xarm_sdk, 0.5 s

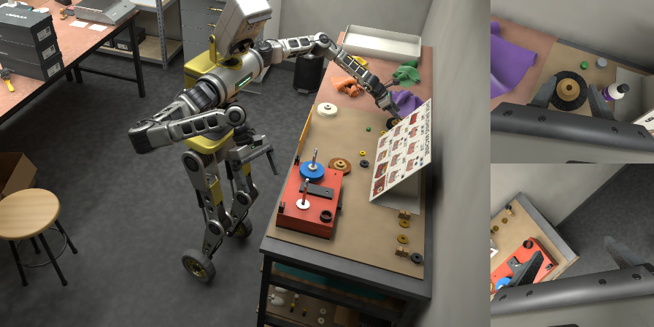R 441 -399 353, 55 -15 -82, -26 -97 0, 110. L 593 589 90, 70 26 -67, 35 -94 1, 56. Base. Camera 876 -1186 1232, -39 63 -67, 83 56 3
right.set_servo_cartesian([441.3, -398.9, 353.0, 180.0, -34.9, -14.8])
right.set_gripper_position(850)
left.set_servo_cartesian([592.9, 588.6, 89.9, 179.4, -48.0, 21.2])
left.set_gripper_position(433)
base.move(0.0, 0.0, 0.0)

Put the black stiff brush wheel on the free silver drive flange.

right.set_servo_cartesian([441.3, -399.0, 353.0, 180.0, -34.9, -14.8])
left.set_servo_cartesian([597.5, 591.3, 72.9, 179.6, -48.0, 21.1])
